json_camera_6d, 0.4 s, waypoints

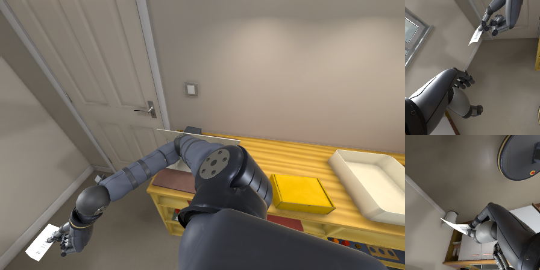R -441 315 418, -93 36 -10, 25 78 57, 0, tips 15 39 124, 17 49 125, 6 44 65, -10 42 58, -22 41 52. L -407 463 271, -1 82 58, 76 38 -53, 58, tips 15 -10 124, 21 -83 125, 4 -83 125, -13 -83 122, -28 -86 109. Base. Head -72 40. Camera 1552, 0 -77 -64
{"right": {"position": [-0.441, 0.315, 0.418], "rotation": [-0.283, -0.507, 0.814, 0.247, 0.782, 0.573], "gripper": 0.000, "thumb": [0.015, 0.039, 0.124], "index": [0.017, 0.049, 0.125], "middle": [0.006, 0.044, 0.065], "ring": [-0.010, 0.042, 0.058], "little": [-0.022, 0.041, 0.052]}, "left": {"position": [-0.407, 0.463, 0.271], "rotation": [0.652, -0.434, 0.622, 0.758, 0.381, -0.530], "gripper": 0.058, "thumb": [0.015, -0.010, 0.124], "index": [0.021, -0.083, 0.125], "middle": [0.004, -0.083, 0.125], "ring": [-0.013, -0.083, 0.122], "little": [-0.028, -0.086, 0.109]}, "base": [0.000, 0.000, 0.000], "head": [-1.251, 0.698]}

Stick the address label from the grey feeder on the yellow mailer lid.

{"right": {"position": [-0.441, 0.316, 0.419], "rotation": [-0.277, -0.511, 0.814, 0.247, 0.781, 0.574], "gripper": 0.000, "thumb": [0.016, 0.048, 0.121], "index": [0.018, 0.045, 0.123], "middle": [0.006, 0.044, 0.065], "ring": [-0.010, 0.043, 0.058], "little": [-0.021, 0.041, 0.052]}, "left": {"position": [-0.407, 0.463, 0.271], "rotation": [0.652, -0.434, 0.622, 0.758, 0.381, -0.529], "gripper": 0.058, "thumb": [0.015, -0.010, 0.124], "index": [0.021, -0.083, 0.125], "middle": [0.004, -0.083, 0.125], "ring": [-0.013, -0.084, 0.122], "little": [-0.028, -0.086, 0.109]}, "base": [-0.120, 0.000, -0.007], "head": [-1.251, 0.698]}
